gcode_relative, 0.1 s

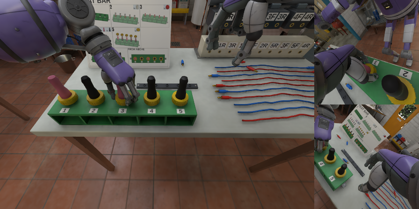R 464 -150 1036, 0 0 -100, 93 37 0, 59, tips 15 10 124, 24 84 125, 6 84 125, -10 40 66. L 463 107 890, 0 -1 -100, 60 80 0, 39, tips 32 -21 123, 24 -74 125, 5 -75 125, -10 -43 56. Base. Head 0 50. Camera 197 0 1170, 64 0 -77, 0 -100 0

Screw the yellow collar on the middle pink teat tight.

T1 G91 G1 X0.0 Y0.0 Z0.0 A0.0 B0.0 C0.0 S59.7
T2 G91 G1 X-0.4 Y-0.6 Z-0.1 A0.1 B0.1 C0.2 S42.0
T2 M100 (thumb) 0.0 1.8 -0.3
T2 M100 (index) 0.4 -2.0 0.0
T2 M100 (middle) 0.2 -2.0 0.1
